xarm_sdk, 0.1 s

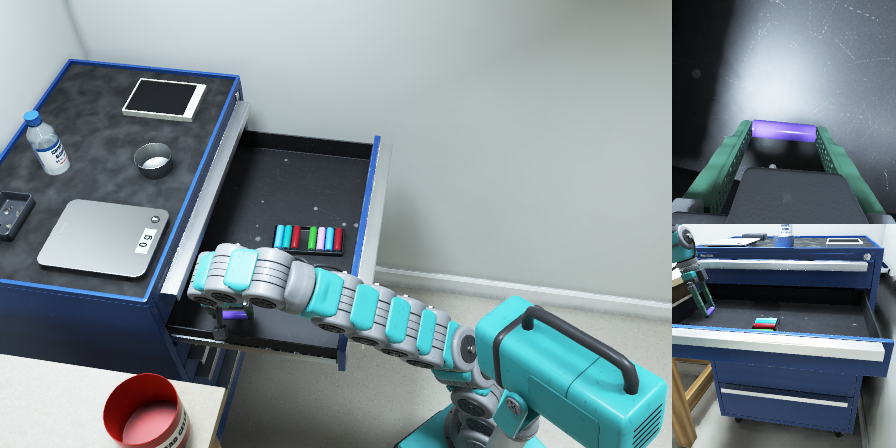R 512 374 780, 20 -16 -97, -59 -81 1, 64. Camera -169 590 1926, 51 -37 -78, -59 -81 0
arm.set_servo_cartesian([511.5, 374.3, 780.1, 179.5, -14.8, -36.3])
arm.set_gripper_position(680)

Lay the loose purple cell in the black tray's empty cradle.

arm.set_servo_cartesian([510.6, 374.6, 783.0, 180.3, -15.1, -36.4])
arm.set_gripper_position(582)
